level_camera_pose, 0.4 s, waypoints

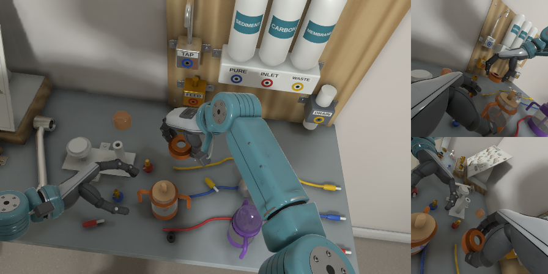R -4 619 406, 0 100 1, -77 0 63, 51, tips 15 14 124, 22 80 125, 4 80 125. L -115 650 303, 90 42 -7, -8 0 -100, 76, tips 15 -1 125, 21 -92 126, 4 -93 126. Base. Camera 731, 7 82 57, 100 -8 0
R499655352500600501423500563051t500500500i500500500m500500500 L471662326590542493492500400076t500500500i500500500m500500500 B500500500

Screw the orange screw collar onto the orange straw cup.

R495645339500600501400500502036t501520497i499486498m500493499 L471662326590543493492500400076
